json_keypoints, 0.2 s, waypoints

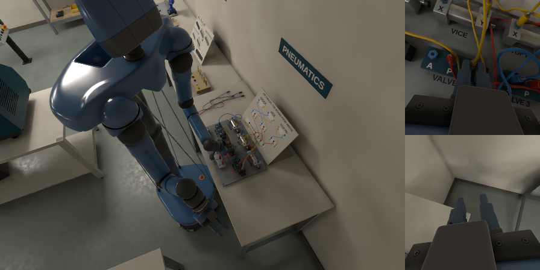R 502 -373 1218, 72 -26 -64, -34 -94 0, 26. L 345 185 866, 42 51 -75, 78 -63 1, 11. Base. Camera 587 -537 2134, -30 49 -82, 91 39 -10
{"right": {"points": [415.5, -341.6, 1295.0, 509.7, -351.1, 1217.8, 493.8, -394.7, 1217.6]}, "left": {"points": [293.9, 123.5, 955.9, 356.9, 175.2, 866.5, 332.4, 195.1, 866.3]}, "base": [0.0, 0.0, 0.000]}

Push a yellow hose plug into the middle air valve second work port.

{"right": {"points": [418.1, -340.8, 1294.6, 512.2, -350.3, 1217.2, 496.2, -393.9, 1217.1]}, "left": {"points": [295.3, 127.0, 948.4, 352.2, 180.3, 856.6, 336.4, 193.2, 856.5]}, "base": [0.0, 0.0, -0.001]}
